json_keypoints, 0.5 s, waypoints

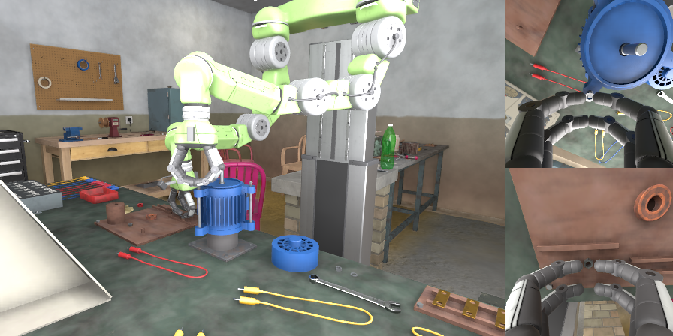R 448 -237 12, -9 0 -100, -1 -100 0, 14, tips 18 -15 131, 18 15 131, -18 15 130, -18 -15 131. L 613 8 178, 7 5 -100, -57 82 0, 8, tips 18 12 131, 18 -12 130, -18 -6 130, -18 6 130. Base. Camera 1076 573 356, -75 -64 -18, -65 76 1
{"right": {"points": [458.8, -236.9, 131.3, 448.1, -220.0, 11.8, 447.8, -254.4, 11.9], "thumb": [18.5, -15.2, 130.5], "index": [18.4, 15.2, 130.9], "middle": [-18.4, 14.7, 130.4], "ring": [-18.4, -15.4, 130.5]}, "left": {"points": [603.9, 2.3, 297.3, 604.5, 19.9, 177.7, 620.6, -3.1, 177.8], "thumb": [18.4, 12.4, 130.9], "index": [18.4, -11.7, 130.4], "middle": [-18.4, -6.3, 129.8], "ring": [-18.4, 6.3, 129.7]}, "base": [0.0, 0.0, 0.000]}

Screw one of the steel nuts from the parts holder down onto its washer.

{"right": {"points": [459.0, -237.1, 130.1, 448.6, -220.0, 10.6, 448.2, -254.7, 10.7], "thumb": [18.5, -15.1, 130.5], "index": [18.4, 15.1, 131.0], "middle": [-18.4, 15.2, 130.5], "ring": [-18.4, -15.5, 130.4]}, "left": {"points": [604.1, 2.7, 293.2, 607.0, 16.9, 173.7, 618.5, 0.6, 173.6], "thumb": [18.4, 8.2, 128.3], "index": [18.4, -5.0, 126.9], "middle": [-18.4, -3.6, 128.4], "ring": [-18.4, 3.7, 128.4]}, "base": [0.2, 0.1, 0.000]}
